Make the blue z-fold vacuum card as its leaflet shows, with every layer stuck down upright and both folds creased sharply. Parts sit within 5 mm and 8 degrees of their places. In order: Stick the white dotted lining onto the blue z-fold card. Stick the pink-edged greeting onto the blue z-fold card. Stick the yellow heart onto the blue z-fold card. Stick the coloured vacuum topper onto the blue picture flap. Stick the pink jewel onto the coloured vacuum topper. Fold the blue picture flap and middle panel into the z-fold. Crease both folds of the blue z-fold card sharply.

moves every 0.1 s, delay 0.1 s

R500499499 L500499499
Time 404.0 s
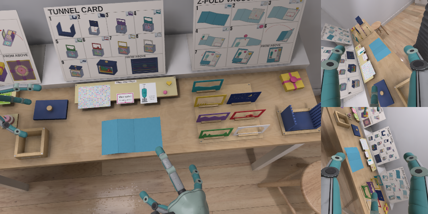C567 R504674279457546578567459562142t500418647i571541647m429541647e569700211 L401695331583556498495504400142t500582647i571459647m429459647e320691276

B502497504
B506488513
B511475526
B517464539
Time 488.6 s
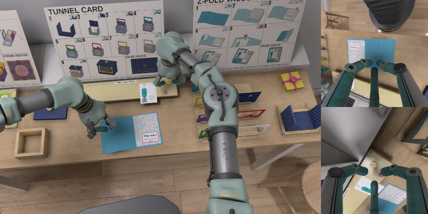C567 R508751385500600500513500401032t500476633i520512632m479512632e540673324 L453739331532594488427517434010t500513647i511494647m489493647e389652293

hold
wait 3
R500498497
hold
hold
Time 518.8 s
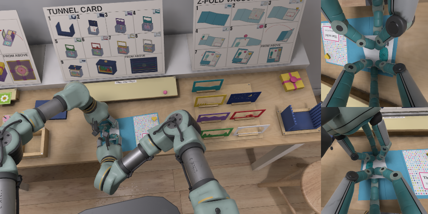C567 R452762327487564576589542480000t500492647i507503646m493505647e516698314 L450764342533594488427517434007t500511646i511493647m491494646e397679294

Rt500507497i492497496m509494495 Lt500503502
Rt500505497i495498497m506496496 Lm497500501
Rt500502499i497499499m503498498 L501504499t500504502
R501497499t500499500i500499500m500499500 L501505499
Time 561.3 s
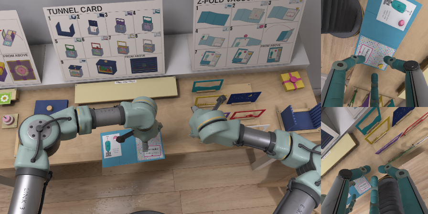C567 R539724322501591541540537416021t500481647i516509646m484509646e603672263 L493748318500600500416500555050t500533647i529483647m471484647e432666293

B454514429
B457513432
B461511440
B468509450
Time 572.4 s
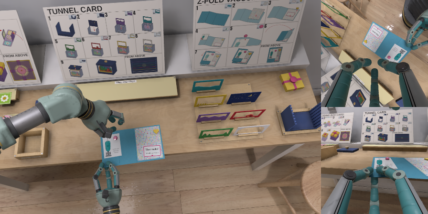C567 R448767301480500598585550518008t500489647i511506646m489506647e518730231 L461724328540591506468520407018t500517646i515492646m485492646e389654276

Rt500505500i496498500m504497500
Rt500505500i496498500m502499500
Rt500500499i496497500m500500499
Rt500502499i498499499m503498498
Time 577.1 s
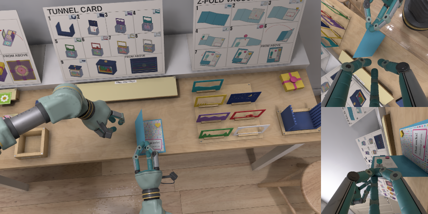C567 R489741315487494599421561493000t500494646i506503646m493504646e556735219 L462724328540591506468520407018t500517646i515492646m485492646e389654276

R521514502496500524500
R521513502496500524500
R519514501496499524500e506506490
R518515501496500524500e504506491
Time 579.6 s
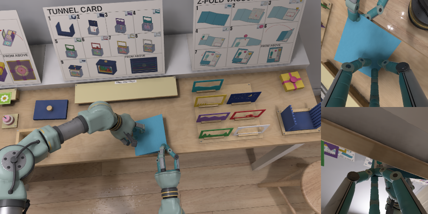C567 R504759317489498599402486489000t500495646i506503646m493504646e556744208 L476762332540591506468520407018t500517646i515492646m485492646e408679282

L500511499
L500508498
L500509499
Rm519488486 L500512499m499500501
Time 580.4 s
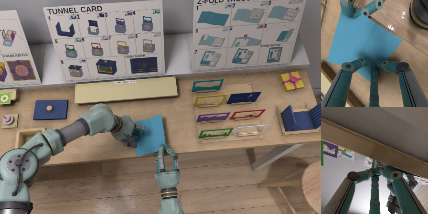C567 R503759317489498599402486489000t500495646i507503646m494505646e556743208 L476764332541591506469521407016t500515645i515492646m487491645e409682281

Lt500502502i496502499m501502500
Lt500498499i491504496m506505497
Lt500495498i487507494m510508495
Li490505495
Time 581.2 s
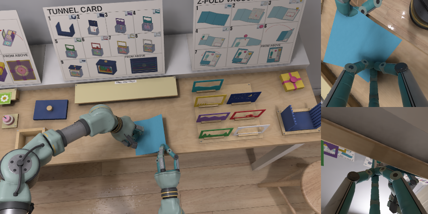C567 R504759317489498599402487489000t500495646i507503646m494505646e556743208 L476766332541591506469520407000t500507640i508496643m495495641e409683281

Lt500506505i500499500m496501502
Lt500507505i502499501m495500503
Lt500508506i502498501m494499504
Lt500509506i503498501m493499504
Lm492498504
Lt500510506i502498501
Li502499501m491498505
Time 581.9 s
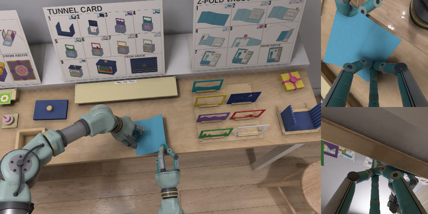C567 R504759317489498599401487489000t500495646i507503646m494505646e556743208 L476766332541591506469521407002t500506640i512493645m495494641e409683281

hold
Lt500509506i500500501m492499504
Li499500500
hold
Lt500510506i500500499m492498504
hold
Li501500500m491498505
Lt500509506i500500501m492499504
Lt500507505i497502499m495500503
hold
Lt500508506
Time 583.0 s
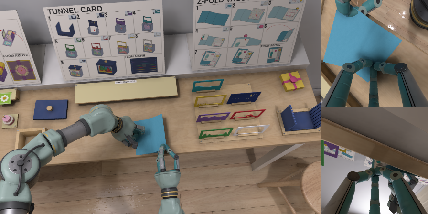C567 R504759317489498599401487489000t500495646i507503646m494505646e556743208 L477766332541591507469521407002t500506640i512493645m495494641e409683281

Lt500509506i500499500m493499504
Li502499501
Lt500510506m492499504
Li502499501m492498505
Li502499501m491498505
hold
Lt500511507
L499507497
L498498497
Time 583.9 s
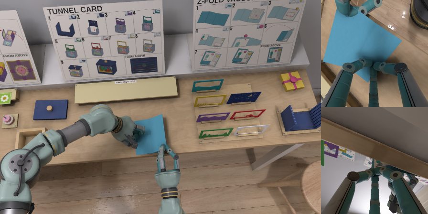C567 R504759317489498599401487489000t500495646i507503646m494505646e556743208 L477766332541591507469521407003t500506640i513493646m495494641e409683281

L499487497i501499500
L499475497e497480502
L499463497
L499453497i501499501m497499501
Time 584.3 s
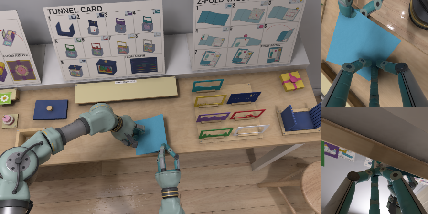C567 R504759317489498599401486489000t500495646i506503646m493505646e557744208 L477762332540591506468520407015t500516646i514492646m487492646e407677282

R500498498501500499500 L498449495t500501500
R500497499501500496500 L498448495
R499495499501500491500 L498453495
R498492499502500487500 L499462496
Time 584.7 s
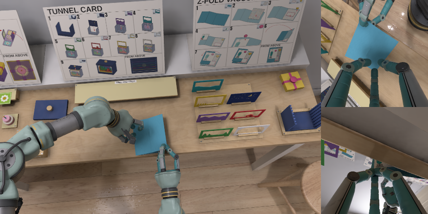C567 R504759317489498599401489489000t500495646i506503646m493504646e557743208 L476745331540591506468520407018t500517646i515491647m485492646e403666281

R497491498503500483500 L499474497
R496490498503500480500 L500485498
R495489498504500478500e505491512
R494490498504500477500
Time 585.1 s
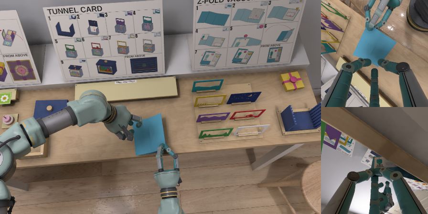C567 R503756317489497599401509489000t500495646i506503646m493504646e558741210 L475737331540591506468520407018t500517646i515491647m485492646e402663281

R493490498504500476500
R493490498503500477500
R492490498503500477500
R492491498504500477500
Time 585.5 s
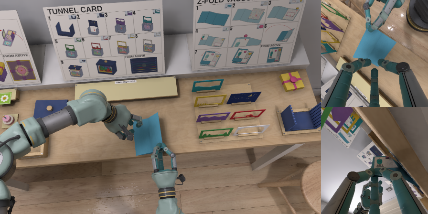C567 R500753316488496599407537490000t500495646i506504646m493504646e559739213 L475737331540591506468520407018t500517646i515491647m485492646e402663281

R491492497504500477500
R491492497504500477500
R490494497503500477500
R490494497504500477500
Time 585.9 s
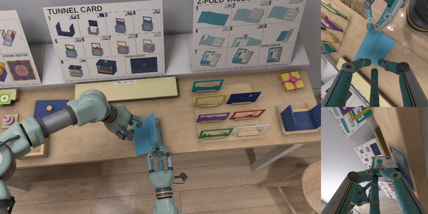C567 R497751316487495599421561492000t500495646i506504646m493504646e559737216 L475737331540591506468520407018t500517646i515491647m485492646e402663281

R490495498504500477500e498490513
R490495497504500477500
R490496497503500476500
R490497497503500477500
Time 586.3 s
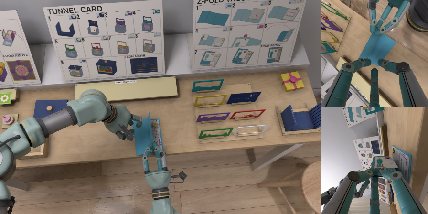C567 R494750315485495599440580495000t500495646i506504646m493504646e559734220 L475737331540591506468520407018t500517646i515491647m485492646e402663281

R490498497504500477500
R489499497504500477500
R489500497504500477500
R490500498504500477500
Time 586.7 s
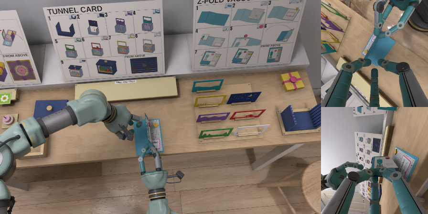C567 R490750315484495599461592498000t500495646i506503646m493504646e558732222 L476737331540591506468520407018t500517646i515491647m485492646e402663281

R491502498502500477500
R491503498499500476500e497488513
R491504497497499476500e498486515
R491503497496499475500
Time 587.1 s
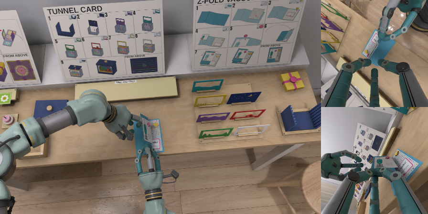C567 R487751314483497599488599501000t500495646i506503646m493504646e556730225 L475737331540591506468520407018t500517646i515491647m485492646e402663281

R491505497495498476500
R492506498495498476500
R493507498495497476500
R493507498495496476500
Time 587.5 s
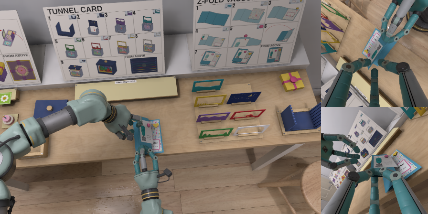C567 R484753314482507598517599496000t500495646i506503646m493504646e555726230 L475737331540591506468520407018t500517646i515491647m485492646e402663281

R493507498495496476500
R493508498495495476500
R494508498495495477500
R496507498494495479500e494478516
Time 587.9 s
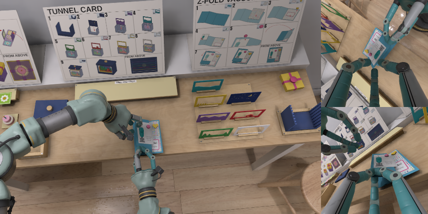C567 R481757314481519596547588492000t500495646i506503646m493504646e554719235 L475737331540591506468520407018t500517646i515491647m485492646e402663281

R497506498493496482500 L504503498500500501500
R498505499493496486500 L512510499500500503500
R499505499492497490500 L522521499499500505500
R499503499492498495500 L531531500499500508500e551517508
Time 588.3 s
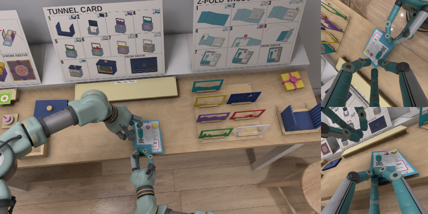C567 R480760313481530593565575489000t500495646i507503646m493505646e552713239 L477739331539592506468519407018t500517646i515491647m485492646e406664282

R500501499491499497500 L533537500499500509500e555521506
R500500499491500499500 L528537500500500507500e549525504
R500499499493500499500 L517534499500500505500e535526501
Rm520487485 L508528499e521524499
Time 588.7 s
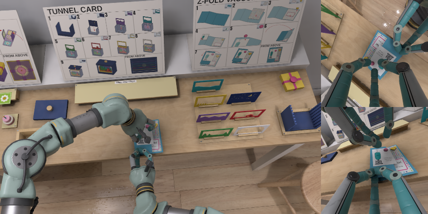C567 R480761313481540590568572483000t500495646i507502646m493505647e552709242 L487751331530595504466515407018t500517646i515491647m485492646e422671283

R500499499 L502520498e513516499
Le506511499
R500499499499500500500 L500503498
R501499499
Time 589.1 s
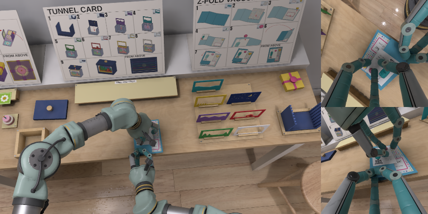C567 R479761313482542589568571481000t500495646i507502646m492505647e552709242 L488758331529596504466515407018t500517646i515491647m485492646e424675283

hold
hold
L500505497
L501510496
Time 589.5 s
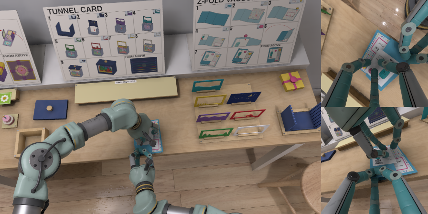C567 R479761313482542589568571481000t500495646i507502646m492505647e552709242 L488759331529596504466515407018t500517646i515491647m485492646e424675283

L501513496
L501511497
R500498499 L500510497
Rm522487484 L499510497
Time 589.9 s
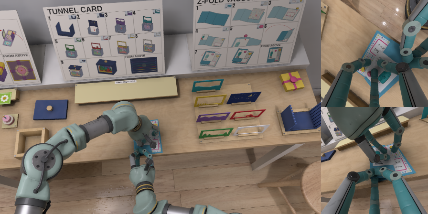C567 R479761313482542589568571481000t500495646i506503646m491506648e552709242 L489763331529596505466515407016t500515645i515491647m486491646e425678283

L499512497t500504502
L498514498t500506503
Rm522486484 L498516498t500507504m496500502
L497518498t500509505
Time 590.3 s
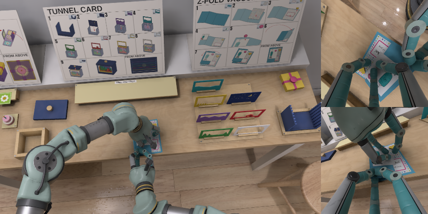C567 R479761313482542589568571481000t500495646i506504646m491506648e552709242 L489763331530595505466515407013t500512643i515491647m489491645e425679283

Ri482489487 Lt500511506m493500503
L496517497t500513507
Lt500516507m490499504
L495515497499500501500t500518508m489499505
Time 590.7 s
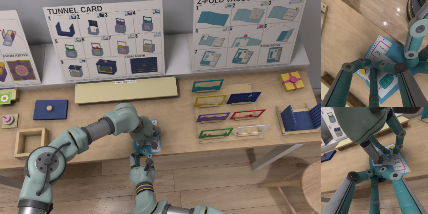C567 R479761313482542589568571481000t500495646i506504645m491506648e552709242 L490764331530595505466516407010t500509643i515491647m490492644e426680283

Lt500520508m488499505
L494515496t500522509m487499506
Lt500524509m485498506
Lt500525509m484497506
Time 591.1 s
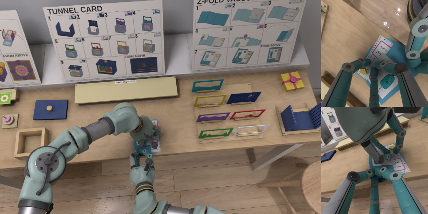C567 R479761313482542589568571481000t500495646i506504645m491506648e552709242 L490764331531595506467516407010t500510643i515491647m490493645e426680283

Lt500526509m483497506
Lt500527509m483496506
Lt500528509m482495506
Lt500529508m481495506
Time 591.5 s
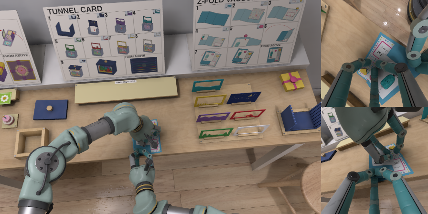C567 R479761313481542589568571481000t500495646i505504645m490505648e552709242 L490764331531595506467516407012t500512644i515491647m489493645e426680283

hold
Lt500529507m481495505
Lm481494505
hold
